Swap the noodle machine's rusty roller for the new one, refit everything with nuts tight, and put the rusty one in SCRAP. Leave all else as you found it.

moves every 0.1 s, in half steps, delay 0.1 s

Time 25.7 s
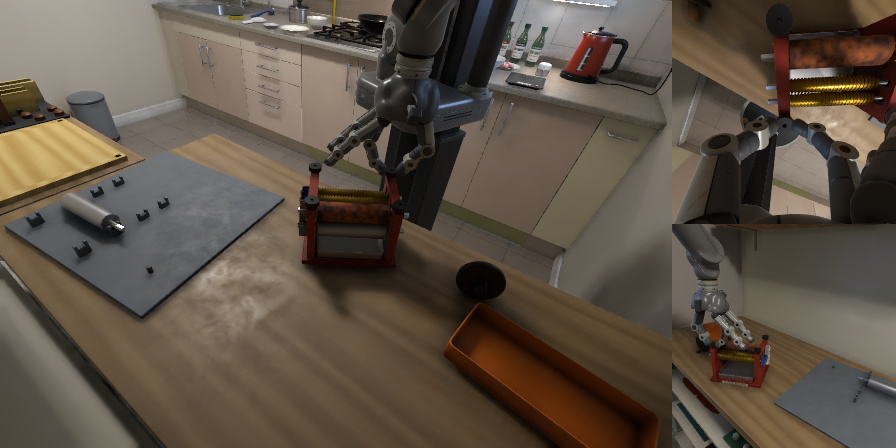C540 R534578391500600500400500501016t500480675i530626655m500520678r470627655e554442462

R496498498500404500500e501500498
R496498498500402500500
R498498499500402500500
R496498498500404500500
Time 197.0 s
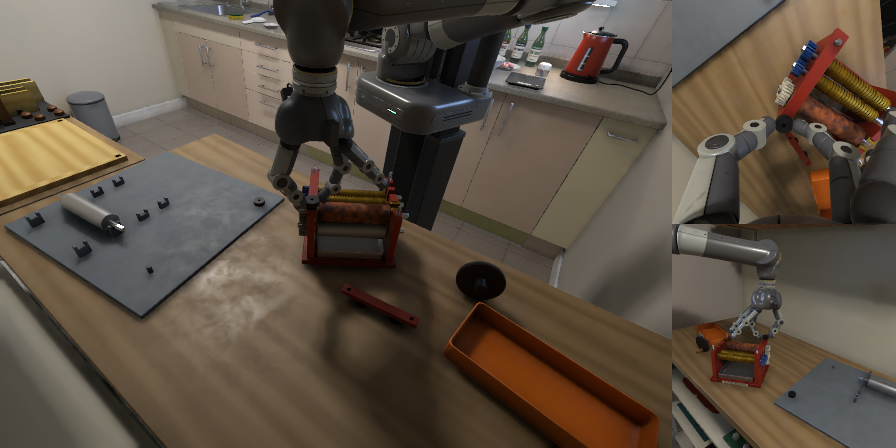C540 R494578362500600500589500546020t500477676i530624658m500521677r470624658e585501402

Rt500527487i500492506m500460478r500493506
Rt500527487i500492506m500460478r500492506
Rt500527488i500492506r500492506
R500498500i500492505r500492506
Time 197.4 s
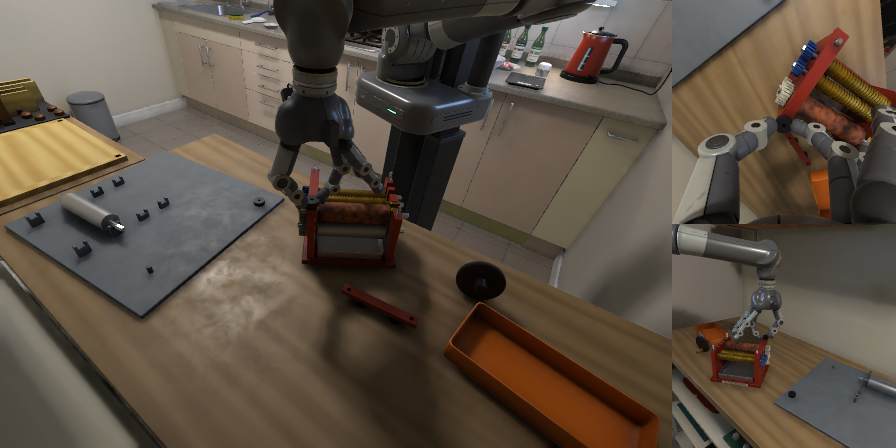C540 R494578362500600500589500546017t500479675i530614665m500519677r470615666e585501402

Ri500492505r500492505
Ri500492505
Ri500492505r500497502
Ri500492504r500496502
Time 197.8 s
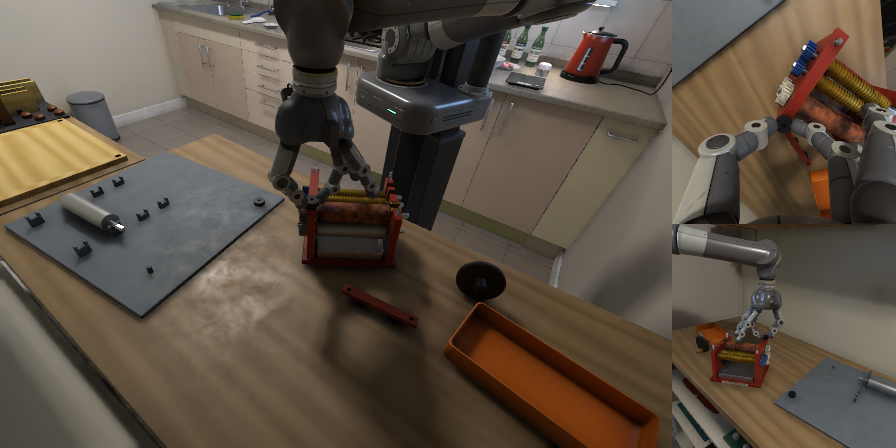C540 R494578362500600500589500546017t500479675i530605672m500519677r470605672e585501402

R500496500
Ri500496502r500498501
Ri500496502r500497501
hold
hold
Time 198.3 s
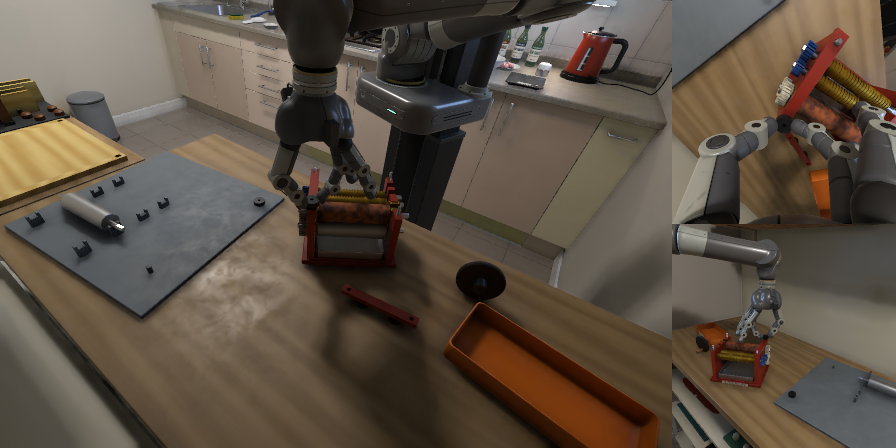C540 R494578362500600500589500546017t500479675i530597676m500519677r470602673e585501402

Rt500526488i500516491r500516490
hold
Ri500516490r500516489
Ri500516489r500514488
